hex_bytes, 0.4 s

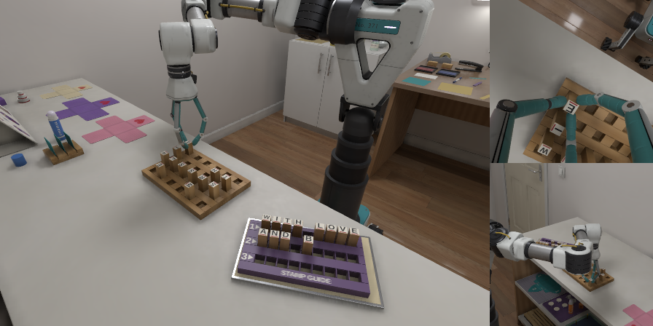R -171 422 738, 0 100 0, 73 0 -69, 17, tips 0 -14 199, 14 7 199, -14 7 199. Base. Camera 477, 0 56 83, 100 0 0

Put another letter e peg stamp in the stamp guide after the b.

7DF90455D7FC802A14FC680080080080080E802803811800800800800
